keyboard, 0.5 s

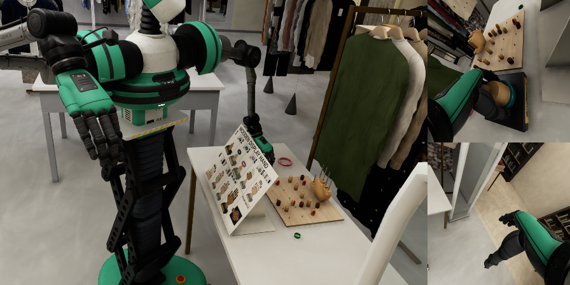R -180 333 563, 0 100 0, 72 0 -69, 96, tips 15 -12 123, 21 106 124, 4 106 125, -13 107 122, -28 104 102. L 320 894 1455, 0 100 2, -74 -1 67, 70, tips 16 -5 124, 22 -90 125, 5 -90 125, -12 -83 122, -28 -86 109. Base. Camera 937, 5 48 88, 100 -10 0

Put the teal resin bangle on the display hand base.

L> z11 thumb 0 17 0 index 0 -13 -1 middle -1 -10 0 ring -1 -10 0 little 0 -8 -1
